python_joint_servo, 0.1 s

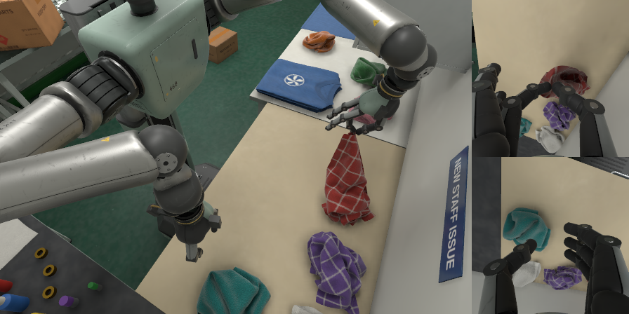R joints 139 67 -129 129 -85 17 37, 403 -349 1004, 1 -1 -100, -34 94 -1, 40, tips 0 -30 145, 23 28 147, 0 28 147, -23 29 147. L joints 118 0 -140 54 -76 59 -34, 632 124 1034, -18 -2 -98, 96 20 -18, 0, tips 0 11 144, 23 -77 145, 0 -6 144, -23 -77 145. Torso joints 706. Base. Camera 590 -463 1592, -32 49 -81, 87 49 -4
right.servo_j([2.420, 1.162, -2.244, 2.252, -1.477, 0.295, 0.649])
right.gripper.move(0.040)
right.move_thumb(0.000, -0.030, 0.145)
right.move_index(0.023, 0.028, 0.147)
right.move_middle(0.000, 0.028, 0.147)
right.move_ring(-0.023, 0.029, 0.147)
left.servo_j([2.062, 0.004, -2.437, 0.942, -1.318, 1.036, -0.599])
left.gripper.move(0.000)
left.move_thumb(0.000, 0.011, 0.144)
left.move_index(0.023, -0.077, 0.145)
left.move_middle(0.000, -0.006, 0.144)
left.move_ring(-0.023, -0.077, 0.145)
torso.move(0.706)
base.move(0.000, 0.000, 0.000)

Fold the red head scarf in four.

right.servo_j([2.420, 1.162, -2.243, 2.251, -1.477, 0.296, 0.649])
right.move_middle(0.000, 0.029, 0.147)
right.move_ring(-0.023, 0.028, 0.147)
left.servo_j([2.111, 0.045, -2.430, 1.006, -1.288, 1.081, -0.416])
left.move_thumb(0.000, 0.002, 0.140)
left.move_index(0.023, -0.077, 0.146)
left.move_middle(0.000, 0.005, 0.139)
